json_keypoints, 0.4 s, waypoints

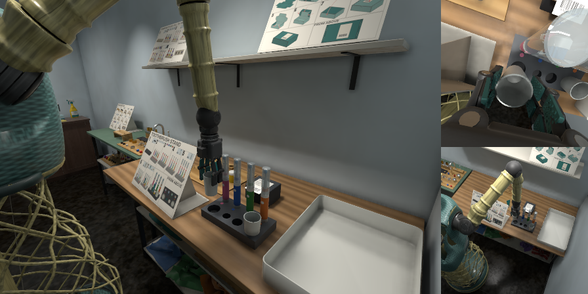R 522 -450 972, 0 1 -100, -8 -100 -1, 54. Base. Camera 7 -945 1335, 72 62 -32, 65 -76 -2
{"arm": {"points": [522.1, -450.6, 1092.3, 525.0, -413.2, 972.5, 519.5, -486.7, 972.1]}, "base": [0.0, 0.0, 0.000]}

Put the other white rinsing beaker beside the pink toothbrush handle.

{"arm": {"points": [520.6, -461.5, 1048.3, 523.9, -429.3, 928.4, 518.8, -493.1, 928.3]}, "base": [0.0, 0.1, 0.000]}
